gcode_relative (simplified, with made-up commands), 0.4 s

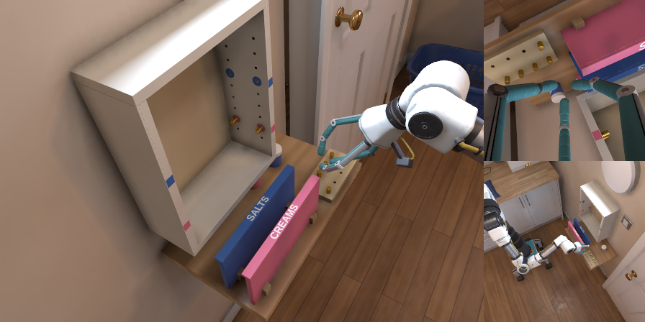R 587 -451 143, 59 11 -80, 59 62 52, 25, tips 0 -19 199, 16 9 199, -16 10 200. Base. Camera 326 82 759, 49 -49 -72, -77 -62 -10

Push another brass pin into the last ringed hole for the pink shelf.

G91 G1 X-1.2 Y-2.8 Z-70.9 A-11.2 B-1.5 C1.6 S25.3
